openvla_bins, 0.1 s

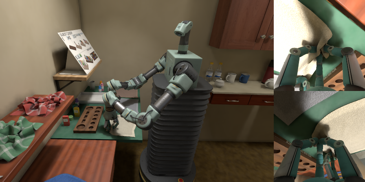R -188 187 1179, -3 97 24, 51 22 -83, 1, tips 0 -11 144, 6 4 143, -5 4 142. L -185 260 1072, -4 90 42, -50 35 -79, 17, tips 0 21 143, 13 -8 141, -12 -7 141. Base. Camera 1511, 4 -90 -43

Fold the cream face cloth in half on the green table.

128 128 128 128 128 128 17 128 128 128 128 128 128 128 128 128 128 128 129 128 128 128 19 128 128 129 131 127 130 126 126 129 128 128 128
